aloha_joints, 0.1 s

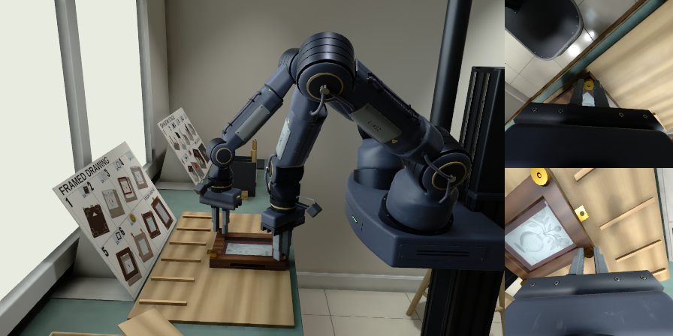R joints -32 69 -22 75 3 44 135, 537 -8 54, 0 0 -100, 91 -42 0, 18. L joints 10 51 24 121 -74 40 -149, 368 124 54, 0 0 -100, 71 70 0, 18. Torso joints 540. Base. Camera 422 1007 549, 3 -95 -30, -100 -3 2
[0.172, 0.883, 0.411, 2.117, -1.298, 0.693, -2.594, 0.16, -0.561, 1.213, -0.387, 1.317, 0.055, 0.774, 2.358, 0.16, 0.540, 0.000, 0.000, 0.000]

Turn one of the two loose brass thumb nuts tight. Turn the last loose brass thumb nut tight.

[0.174, 0.883, 0.409, 2.118, -1.298, 0.691, -2.588, 0.30, -0.561, 1.213, -0.387, 1.316, 0.054, 0.777, 2.357, 0.30, 0.540, 0.000, 0.000, 0.000]
